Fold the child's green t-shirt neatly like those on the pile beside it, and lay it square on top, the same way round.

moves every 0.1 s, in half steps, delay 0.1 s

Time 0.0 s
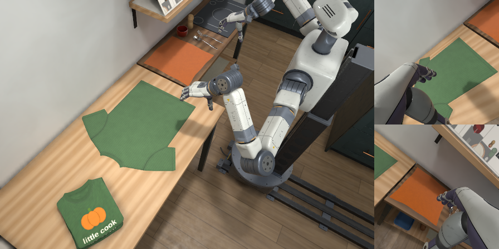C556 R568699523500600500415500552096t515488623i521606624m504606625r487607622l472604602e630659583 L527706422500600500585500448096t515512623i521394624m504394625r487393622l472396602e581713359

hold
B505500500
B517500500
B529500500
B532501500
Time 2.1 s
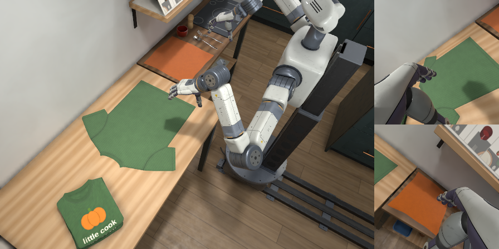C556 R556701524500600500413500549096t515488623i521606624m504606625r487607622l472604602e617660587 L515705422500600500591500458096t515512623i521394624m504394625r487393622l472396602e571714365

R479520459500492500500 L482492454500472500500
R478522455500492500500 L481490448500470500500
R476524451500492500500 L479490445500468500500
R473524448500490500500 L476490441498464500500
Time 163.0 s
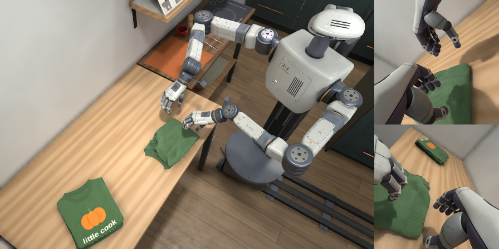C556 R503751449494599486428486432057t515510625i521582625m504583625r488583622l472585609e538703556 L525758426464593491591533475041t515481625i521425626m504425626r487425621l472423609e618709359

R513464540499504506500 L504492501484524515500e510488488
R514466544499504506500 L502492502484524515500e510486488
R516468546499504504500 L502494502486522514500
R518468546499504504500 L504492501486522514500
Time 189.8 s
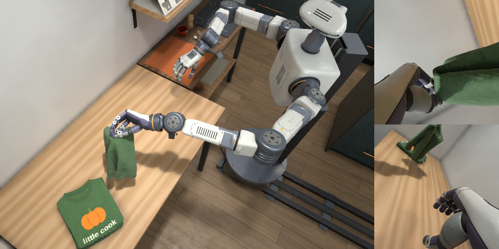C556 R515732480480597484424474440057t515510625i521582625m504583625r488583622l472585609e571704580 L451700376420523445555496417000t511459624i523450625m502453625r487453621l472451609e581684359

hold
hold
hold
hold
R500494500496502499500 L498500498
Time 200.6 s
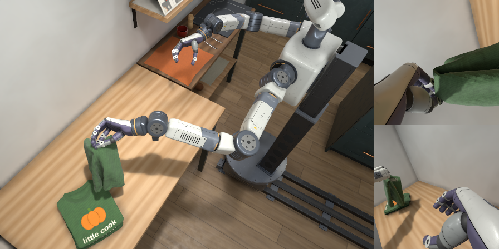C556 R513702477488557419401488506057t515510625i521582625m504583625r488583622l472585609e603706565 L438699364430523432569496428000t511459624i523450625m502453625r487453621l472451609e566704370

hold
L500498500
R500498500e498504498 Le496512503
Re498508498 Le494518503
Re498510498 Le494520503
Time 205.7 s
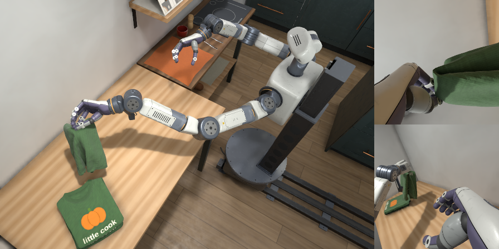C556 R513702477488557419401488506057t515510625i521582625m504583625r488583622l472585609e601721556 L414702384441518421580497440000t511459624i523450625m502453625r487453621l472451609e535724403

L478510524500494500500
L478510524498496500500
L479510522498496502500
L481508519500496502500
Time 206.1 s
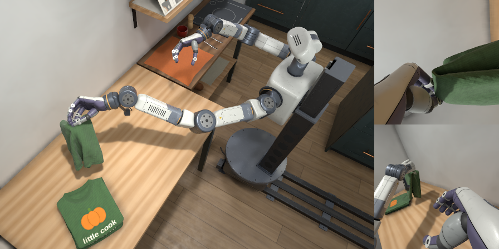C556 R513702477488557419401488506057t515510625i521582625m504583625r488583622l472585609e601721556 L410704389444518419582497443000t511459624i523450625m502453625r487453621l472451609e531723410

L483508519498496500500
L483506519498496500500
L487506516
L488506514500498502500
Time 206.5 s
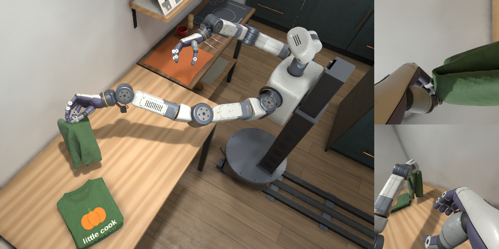C556 R513702477488557419401488506057t515510625i521582625m504583625r488583622l472585609e601721556 L407705392446517417583497445000t511459624i523450625m502453625r487453621l472451609e529722415

hold
hold
hold
hold
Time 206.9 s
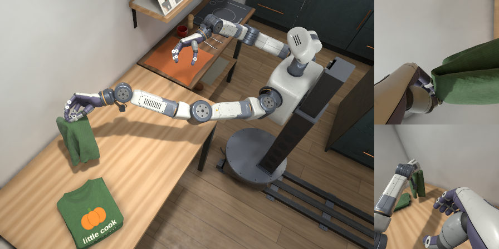C556 R513702477488557419401488506057t515510625i521582625m504583625r488583622l472585609e601721556 L406706394446516417584498445000t511459624i523450625m502453625r487453621l472451609e528721419

hold
hold
hold
hold
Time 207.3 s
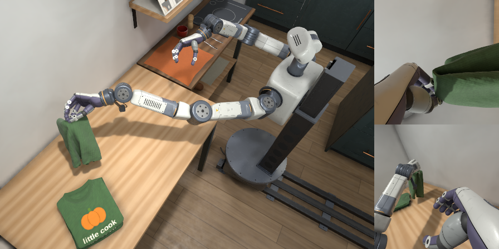C556 R513702477488557419401488506057t515510625i521582625m504583625r488583622l472585609e601721556 L406706394446516417584498445000t511459624i523450625m502453625r487453621l472451609e528721419

hold
hold
hold
hold
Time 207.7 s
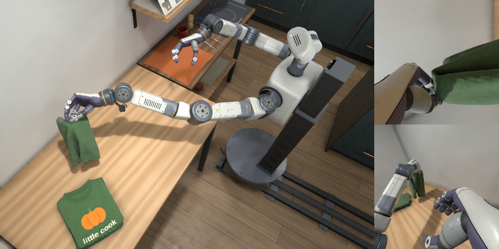C556 R513702477488557419401488506057t515510625i521582625m504583625r488583622l472585609e601721556 L406706393446516417584498445000t511459624i523450625m502453625r487453621l472451609e528721419

hold
hold
hold
hold
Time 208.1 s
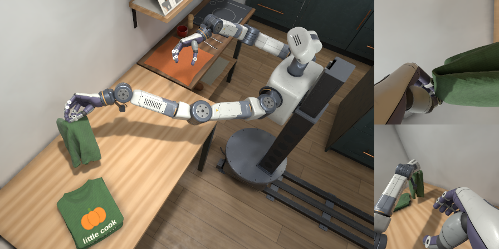C556 R513702477488557419401488506057t515510625i521582625m504583625r488583622l472585609e601721556 L406706393446516417584498445000t511459624i523450625m502453625r487453621l472451609e528721418

hold
hold
hold
hold
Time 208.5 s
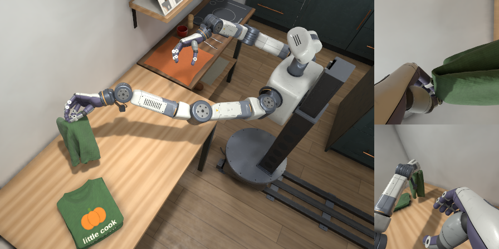C556 R513702477488557419401488506057t515510625i521582625m504583625r488583622l472585609e601721556 L406706393446516417584498445000t511459624i523450625m502453625r487453621l472451609e528721418

hold
hold
hold
hold
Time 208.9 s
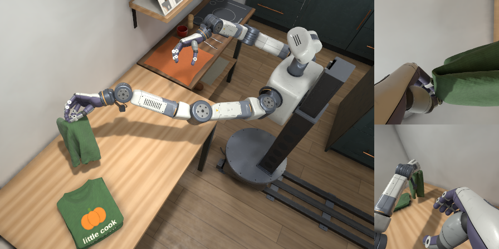C556 R513702477488557419401488506057t515510625i521582625m504583625r488583622l472585609e601721556 L406706393446516417584498445000t511459624i523450625m502453625r487453621l472451609e528721418

hold
hold
L497506496
L497512492500498500500
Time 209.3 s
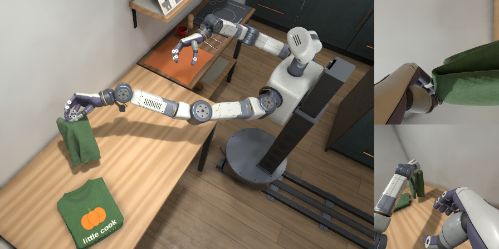C556 R513702477488557419401488506057t515510625i521582625m504583625r488583622l472585609e601721556 L405706393446516417584498445000t511459624i523450625m502453625r487453621l472451609e528721419

L496516490
L496516490
L498518486500498500500
L497520484
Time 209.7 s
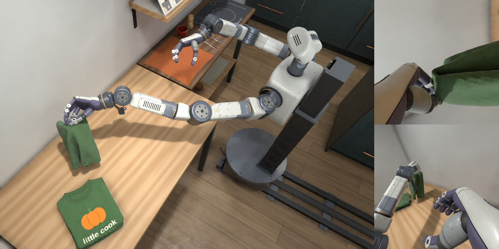C556 R513702477488557419401488506057t515510625i521582625m504583625r488583622l472585609e601721556 L405710391447517417584498446000t511459624i523450625m502453625r487453621l472451609e528722419

L497524482
L498524478500498500500
L500522476
L500520474500498500500
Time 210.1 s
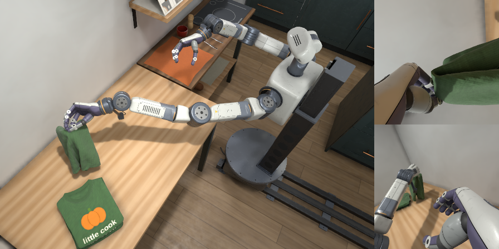C556 R513702477488557419401488506057t515510625i521582625m504583625r488583622l472585609e601721556 L404714387449517416585498448000t511459624i523450625m502453625r487453621l472451609e528724418

L502520473
L503520471500498500500
L503520469
L503518469500498500500
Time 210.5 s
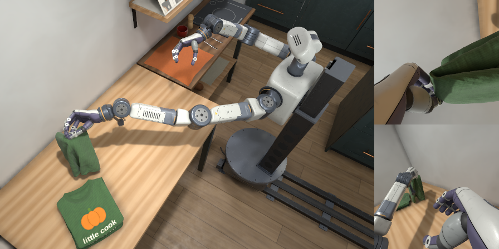C556 R513702477488557419401488506057t515510625i521582625m504583625r488583622l472585609e601721556 L405719381450517415586498449000t511459624i523450625m502453625r487453621l472451609e528726416

L505518471500498500500
L505518471500498500500
L505516471500498500500t506476490i497515494m502506497
L508516472t505484495i497510496m502504498
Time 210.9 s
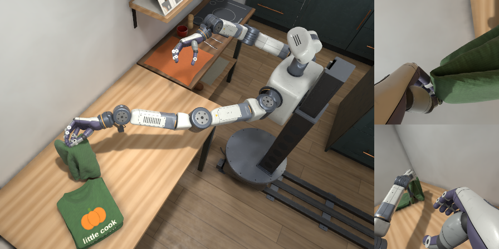C556 R513702477488557419401488506057t515510625i521582625m504583625r488583622l472585609e601721556 L405722375451517415586498450000t511459624i522450625m502453625r487453621l472451609e529728414

L508514474500498498500
L506514477
L505512479500498500500
L505512481
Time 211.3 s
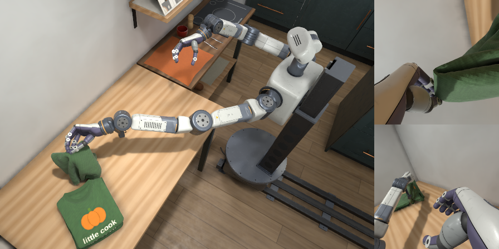C556 R513702477488557419401488506057t515510625i521582625m504583625r488583622l472585609e601721556 L407725369452517414587497451000t510459625i521450626m503452626r487453621l472451609e530729411

L504508485500498500500
L504508487
L503504493
L501502496
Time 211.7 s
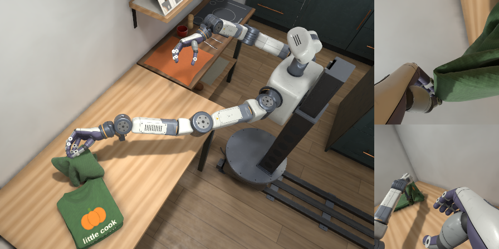C556 R513702477488557419401488506057t515510625i521582625m504583625r488583622l472585609e601721556 L408727367453517414587497452000t510459625i521450626m503452626r487453621l472451609e531730409

hold
hold
hold
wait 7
L503502493
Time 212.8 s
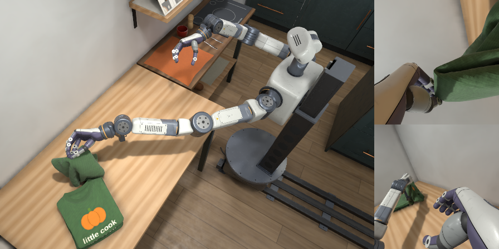C556 R513702477488557419401488506057t515510625i521582625m504583625r488583622l472585609e601721556 L408727367453517413588497452000t510459625i521450626m503452626r487453621l472451609e530730409

L504502487
L507504481500498500500
L507504479
L508504476500498500500
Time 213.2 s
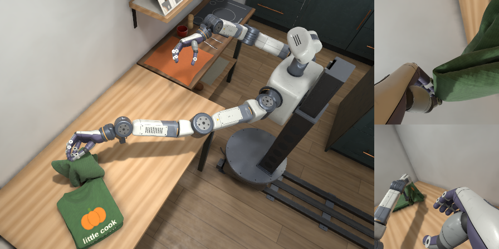C556 R513702477488557419401488506057t515510625i521582625m504583625r488583622l472585609e601721556 L409728364453517413588497452000t510459625i521450626m503452626r487453621l472451609e531730408

L508504474500498500500
L510506472500496500500
L511506470
L511508468502498500500
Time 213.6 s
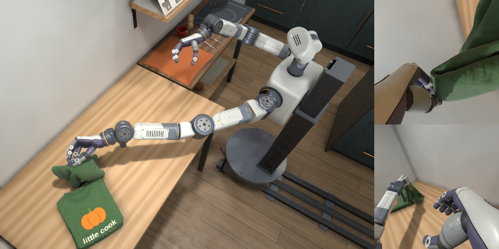C556 R513702477488557419401488506057t515510625i521582625m504583625r488583622l472585609e601721556 L411729358455517412589497454000t510459625i521450626m503452626r487453621l472451609e532731406

L511508468502498500500
L511510472
L512510474500496500500
L511510472
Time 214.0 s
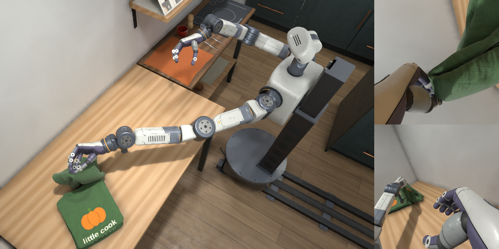C556 R513702477488557419401488506057t515510625i521582625m504583625r488583622l472585609e601721556 L413731351457518412590497456000t510459625i521450626m503452626r487453621l472451609e533732404

L510508474
L510508476500498500500
L509508480
L509508482500498500500
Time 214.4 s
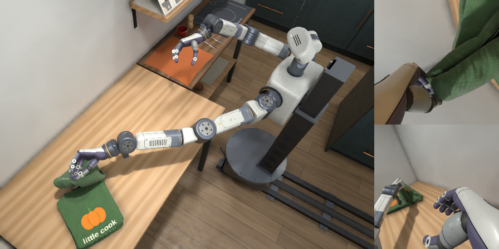C556 R513702477488557419401488506057t515510625i521582625m504583625r488583622l472585609e601721556 L415732347458518411590498457000t510459625i521450626m503452626r487453621l472451609e534732403

L508506485
L505504491
hold
hold
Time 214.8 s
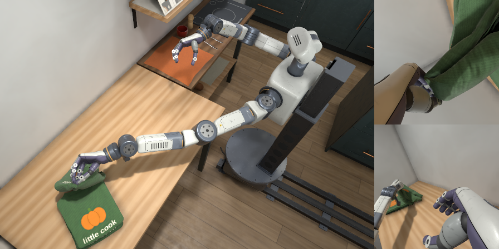C556 R513702477488557419401488506057t515510625i521582625m504583625r488583622l472585609e601721556 L416734344458518411590498457000t510459625i521450626m503452626r487453621l472451609e535733401

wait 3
L503502493500498500500
L506506489
L508510485
L509512480502498500500
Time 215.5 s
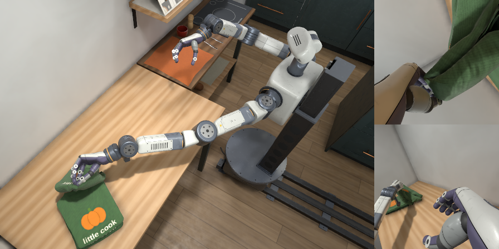C556 R513702477488557419401488506057t515510625i521582625m504583625r488583622l472585609e601721556 L417735343459518410591498458000t510459625i521450626m503452626r487453621l472451609e535733400

L511512478
L511512478502498498500
L512514478
L512516476500498500500
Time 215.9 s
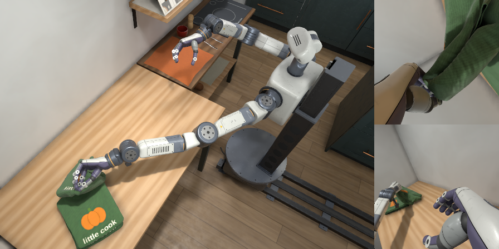C556 R513702477488557419401488506057t515510625i521582625m504583625r488583622l472585609e601721556 L419738338461519410591497459000t510459625i521450626m503452626r487453621l472451609e536734399

L514518473500496500500
L516518473
L516518473502498498500
L516518475502498500500
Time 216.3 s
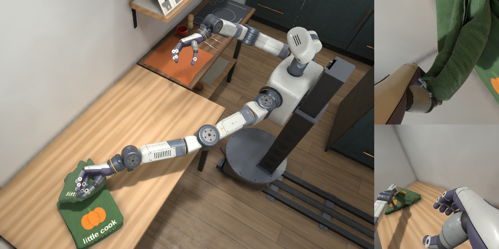C556 R512702477488557419401488506057t515510625i521582625m504583625r488583622l472585609e601721556 L422741333462519409592497461000t510459625i521450626m503452626r487453621l472451609e537735396

L514518477502496500500
L516518475
L514516477
L515516479502498500500
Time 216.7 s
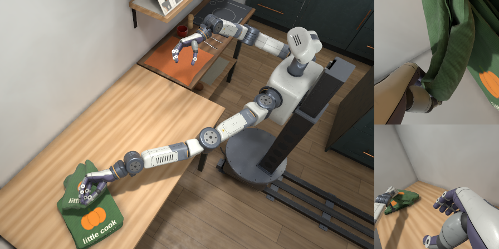C556 R513702477488557419401488506057t515510625i521582625m504583625r488583622l472585609e601721556 L425745328464521409593497463000t510459625i521450626m503452626r487453621l472451609e539737394

L513514482
L511514484502498498500
L510512486
L508510488500498500500
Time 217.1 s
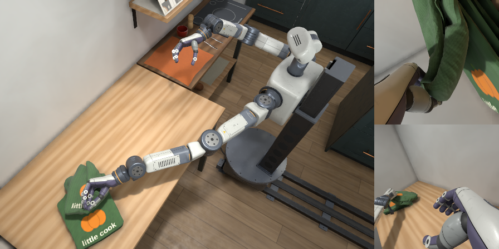C556 R513702477488557419401488506057t515510625i521582625m504583625r488583622l472585609e601721556 L427748324466522409593496464000t510459625i521450626m503452626r487453621l472451609e541738391

L505504493
hold
L500500500
hold
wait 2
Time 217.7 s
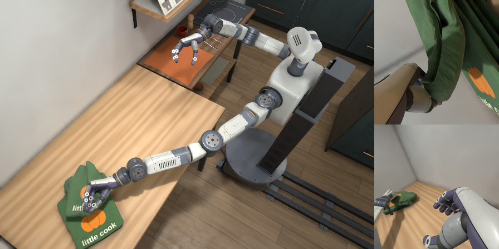C556 R513702477488557419401488506057t515510625i521582625m504583625r488583622l472585609e601721556 L428749323466522409593497464000t510459625i521450626m503452626r487453621l472451609e542738391

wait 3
L503502495
L505506493
L508508488
L510510486500498498500
L511510484
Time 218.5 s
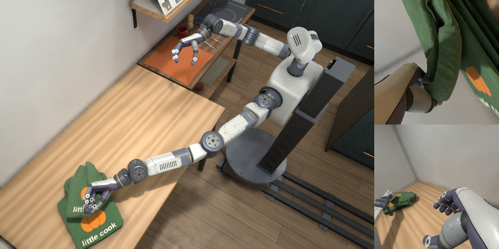C556 R513702477488557419401488506057t515510625i521582625m504583625r488583622l472585609e601721556 L429750322466522409593497464000t510459625i521450626m503452626r487453621l472451609e542738390

L511512484502498500500
L513512484
L513512482500498500500
L513512482
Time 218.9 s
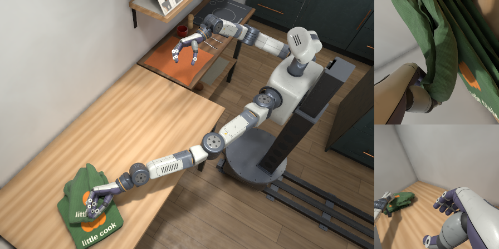C556 R513702477488557419401488506057t515510625i521582625m504583625r488583622l472585609e601721556 L432752319467523408594497466000t510459625i521450626m503452626r487453621l472451609e544739388

L515512481502498500500
L517512481
L517510481502498498500
L515510483
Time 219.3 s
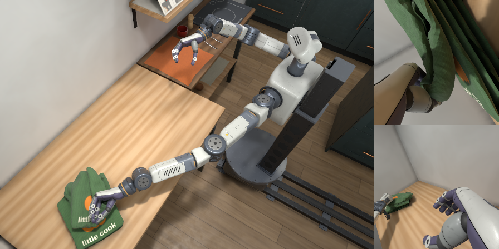C556 R513702477488557419401488506057t515510625i521582625m504583625r488583622l472585609e601721556 L435755314469523408594496467000t510459625i521450626m503452626r487453621l472451609e546739386

L515508481500498500500
L515508481500498500500
L516506485
L514506487
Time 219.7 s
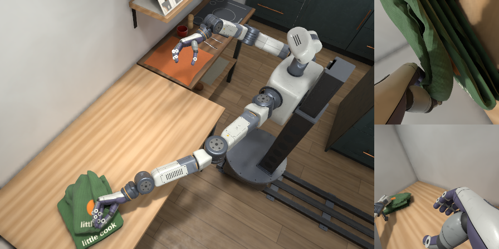C556 R513702477488557419401488506057t515510625i521582625m504583625r488583622l472585609e601721556 L438757311470524408595496468000t510459625i521450626m503452626r487453621l472451609e547739384

L514506486500498500500
L510506488
L509504490
L505502495
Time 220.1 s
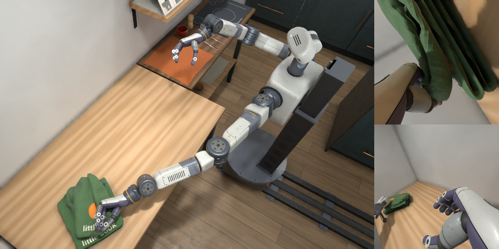C556 R513702477488557419401488506057t515510625i521582625m504583625r488583622l472585609e601721556 L440758308471524407595496469000t510459625i521450626m503452626r487453621l472451609e550738382

L504500497
hold
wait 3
L500502500
L502502500t506491497i500505498m500499499r499494501l499495501
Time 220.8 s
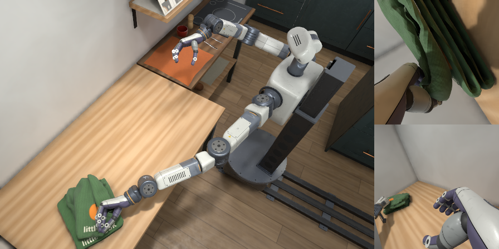C556 R513702477488557419401488506057t515510625i521582625m504583625r488583622l472585609e601721556 L441758308471524407595496469000t510459625i521450626m503452626r487453621l472451609e550738382

L502504500t505509500i501489501m500487500r499486502l498482502
Lt505519500i501474501m499474499r500473501l499475501
L502504500t505524500i500474500m500477501r500478500l502476499
L504504497i499485499m501489499r501488499l502486498
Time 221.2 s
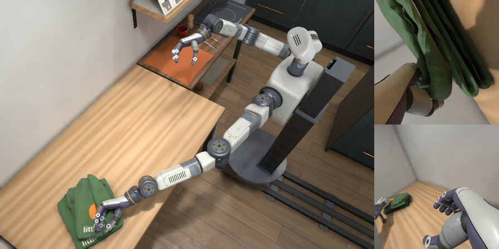C556 R513702477488557419401488506057t515510625i521582625m504583625r488583622l472585609e601721556 L441759308471524407595496469012t514467625i521440627m503439626r486439623l470435611e551738381

Li499493498m501493499r501492499l502493498
L504502497t500503500i500498499
L505504495
L507504495l500499500
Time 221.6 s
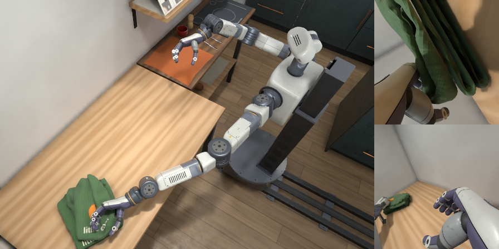C556 R513702477488557419401488506057t515510625i521582625m504583625r488583622l472585609e601721556 L442759307471524407595496469046t515484624i521423625m504424625r488423622l473420609e551738381

L507502493
L505500495
L503494495
L503488495
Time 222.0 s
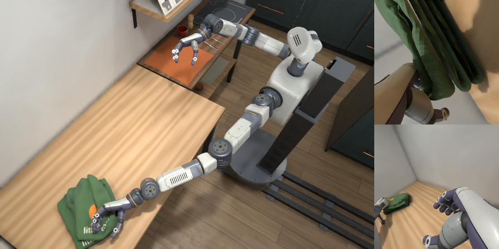C556 R513702477488557419401488506057t515510625i521582625m504583625r488583622l472585609e601721556 L443760306471523407595496469047t515484625i521423625m504423625r488421622l473419609e552738380

L503480495
L502476498
L502470498
L504468497
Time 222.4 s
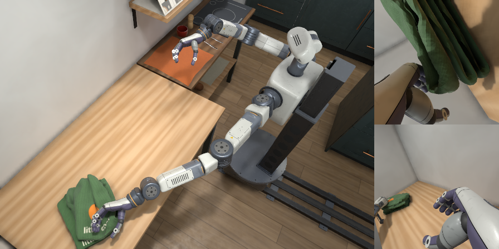C556 R513702477488557419401488506057t515510625i521582625m504583625r488583622l472585609e601721556 L444756305471524407595496469047t515484625i521423625m504423625r488421622l473419609e553737379

L504468499
L505466503e509500490
L505468507e512502488
L508468509e516502487
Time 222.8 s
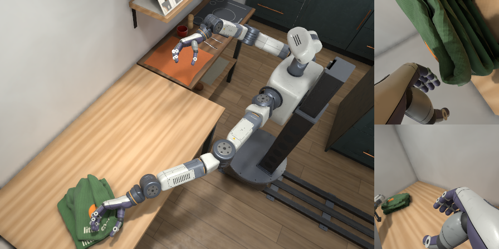C556 R513702477488557419401488506057t515510625i521582625m504583625r488583622l472585609e601721556 L444750305471524407595496469047t515484625i521423625m504423625r488421622l473419609e554736378

L506472509
L506474509
L506478509
L505482507
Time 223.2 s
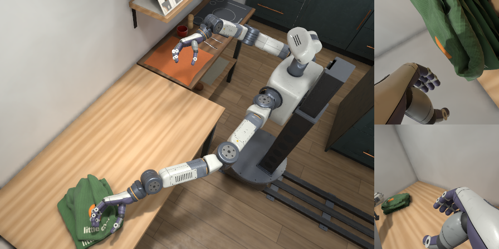C556 R513702477488557419401488506057t515510625i521582625m504583625r488583622l472585609e601721556 L446743307471524407595496469047t515484625i521423625m504423625r488421622l473419609e558736376

L503490504
hold
hold
hold
hold
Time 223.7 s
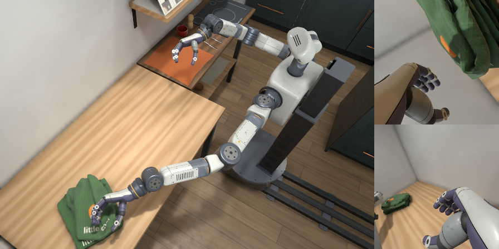C556 R513702477488557419401488506057t515510625i521582625m504583625r488583622l472585609e601721556 L446741308471524407595496469047t515484625i521423625m504423625r488421622l473419609e558736375

L501492506506500501500
L502486512512498500500
L503478516516498501500
L501476520516498501500
